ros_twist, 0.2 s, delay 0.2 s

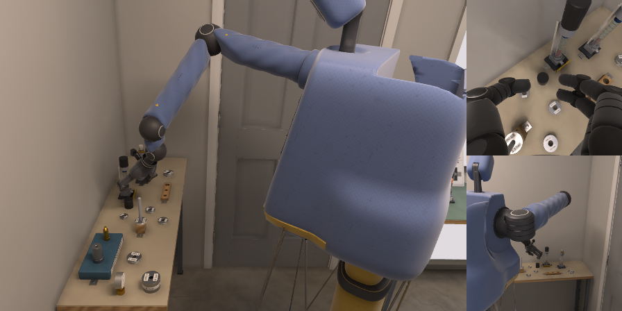R 801 44 131, 60 -10 -79, -15 -99 0, 46, tips 0 -35 159, 15 33 160, -15 33 160. Base. Camera -164 943 913, 44 -78 -44, -86 -51 6

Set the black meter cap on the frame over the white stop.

twist: {linear: {x: -0.002, y: -0.007, z: -0.042}, angular: {x: 0.00, y: 0.00, z: 0.00}}
gripper: {position: 0.046}
thumb: {thumb_x: 0.000, thumb_y: 0.000, thumb_z: 0.000}
index: {index_x: 0.000, index_y: 0.000, index_z: 0.000}
middle: {middle_x: 0.000, middle_y: 0.000, middle_z: 0.000}
cmd_vel: {linear: {x: 0.000, y: 0.000}, angular: {z: 0.00}}
